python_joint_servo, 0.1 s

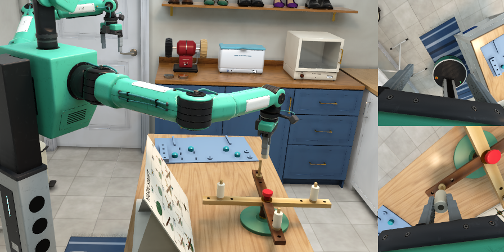R joints 79 92 -83 85 -89 86 -110, 429 -709 207, 0 0 -100, -98 -22 0, 23. L joints 121 43 -103 95 -67 98 -129, 569 251 431, 0 0 -100, 0 -100 0, 110. Torso joints 726. Base. Camera -814 -1265 818, 75 55 -37, 60 -80 4
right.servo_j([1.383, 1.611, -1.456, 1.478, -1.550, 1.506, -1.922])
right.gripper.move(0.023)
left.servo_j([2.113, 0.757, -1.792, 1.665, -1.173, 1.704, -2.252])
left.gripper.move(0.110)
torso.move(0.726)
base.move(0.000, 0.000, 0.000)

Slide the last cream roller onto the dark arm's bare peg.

right.servo_j([1.378, 1.616, -1.459, 1.498, -1.550, 1.498, -1.906])
right.gripper.move(0.000)
